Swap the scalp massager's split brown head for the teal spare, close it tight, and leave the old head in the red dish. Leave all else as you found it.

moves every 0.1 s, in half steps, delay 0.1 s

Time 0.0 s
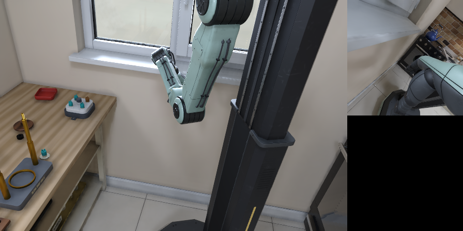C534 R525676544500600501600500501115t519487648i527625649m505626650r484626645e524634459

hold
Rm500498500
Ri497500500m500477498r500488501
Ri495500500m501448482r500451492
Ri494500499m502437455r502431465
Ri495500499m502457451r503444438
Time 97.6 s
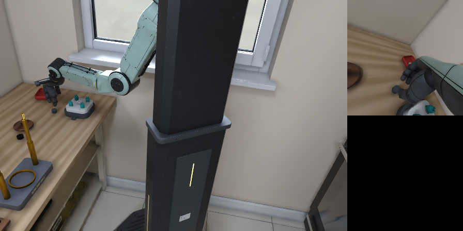C534 R360696551500600500437500578026t520534648i531579650m508580649r486548579e460628495

R498546497
R501540497t500499500
R502530499
R500516500
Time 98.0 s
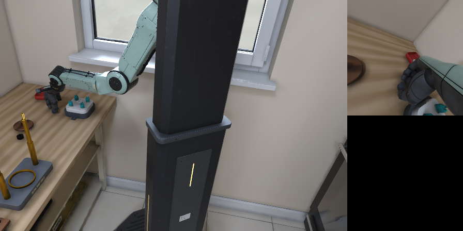C534 R360705550501600500437500578030t520532648i531581650m508581650r487548579e459627495

hold
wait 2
Rt500503500i500497500m500497500
R500500500500502500500t500504500i500496500m500496500
R500500500500500500500t500504500i500496500m500496500
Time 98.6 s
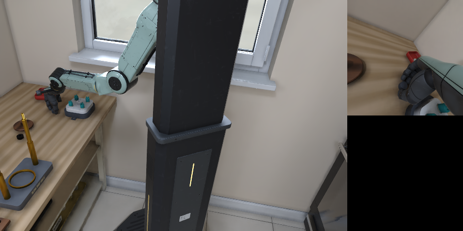C534 R360706550500600500438500578025t520534648i531578650m508578650r487548579e458627495

Rt500503500i500496500m500495500
Rt500503500i500496500m500495500
Rt500499500i500496500m500499500
Rt500502499i500500499m500499499
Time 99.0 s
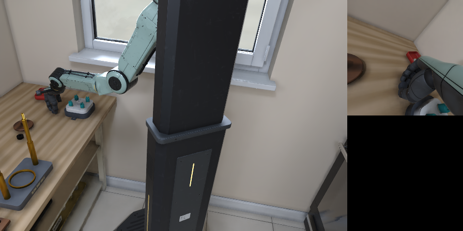C534 R360706550500600500437500578020t520536649i531575650m508575650r487548579e458627495

R500498500t501509498i499498499m500497499r500500498
R500488500t501514497i499496499m500495498r500500496
R500470500t501510497m500496498
R501442502500498500500t500509498i499494499m500494498r500500497
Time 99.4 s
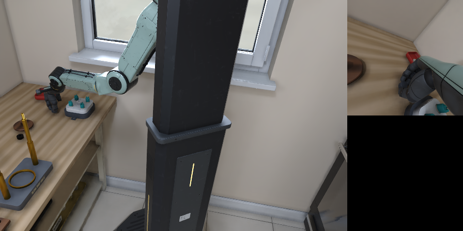C534 R360703550500600500438500578018t520538648i531575650m508575650r487548576e459627495

R504422502500494500500r500500497
R519426504500478500500t500511497i499494498r500500497
R535442507499462498500t501513497i499494498m500494498r500501497
R541460509499454498500t501514496i499494498m499493497r500501497
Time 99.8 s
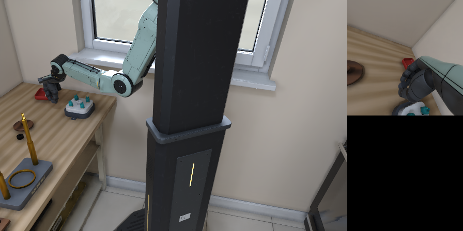C534 R363689551500600501429500570018t520537648i530574650m508574650r487549573e463629494

R545480512498452501500r500501497
R545492512498450501500i499493498r500501497
R545498512500450500500
R547500511499450498500
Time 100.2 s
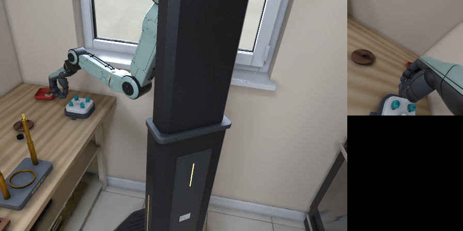C534 R374685553500600501406499535017t520538648i530574650m507574649r487550568e473632496

R548500512497448499500r500502499
R549498514498444501500
R551500513499442498500
R550502511499444498500
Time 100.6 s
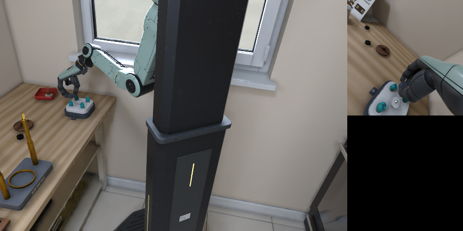C534 R385685556500600501400500494017t520538648i530574650m507574649r487552567e476632501

R542504511497452499500
R529512508499470498500
R514516503499486498500
R506510501499494498500
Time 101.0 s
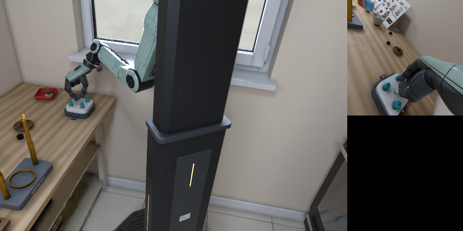C534 R392687557500600500405500470017t520538648i530574650m507574649r487552567e475630505

hold
hold
R500500500
R500502500
R500504500
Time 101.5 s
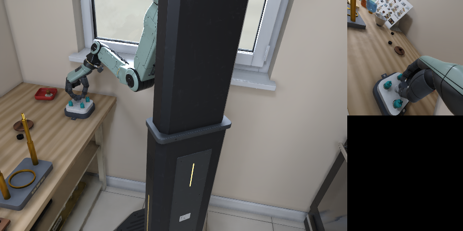C534 R392687557500600500405500469017t520538648i530574650m507574649r487552567e475630506

R500506500
R500508500
R501508502
R501508502
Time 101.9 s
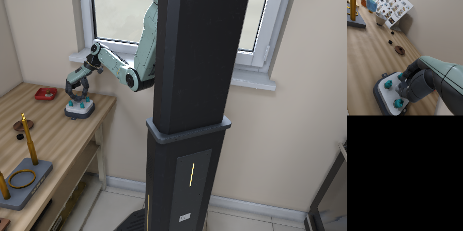C534 R392689557500600500405500468017t520538648i530574650m507574649r487552567e475630506

R500510500
R500508500
R500504500
hold
hold
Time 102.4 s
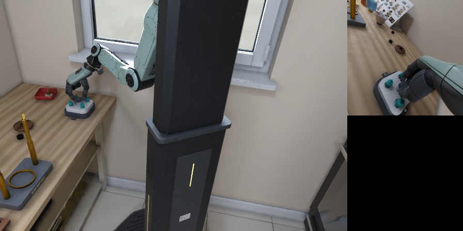C534 R392690557500600500405500469017t520538648i530574650m507574649r487552567e475630506

R502504499500510500500
R502504499500526500500t500513496m500494498
R502504499500544500500
R502504499500560500500
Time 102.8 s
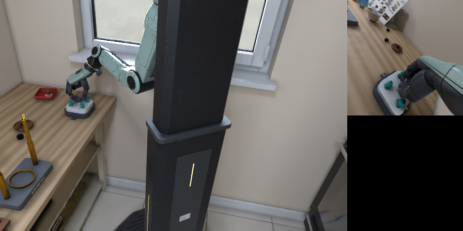C534 R392690557500600500402500482017t519538648i530574650m507574649r487552567e476631504

R501504497500564500500
R501504497502560499500
R502504499502558499500
R502504499501556502500
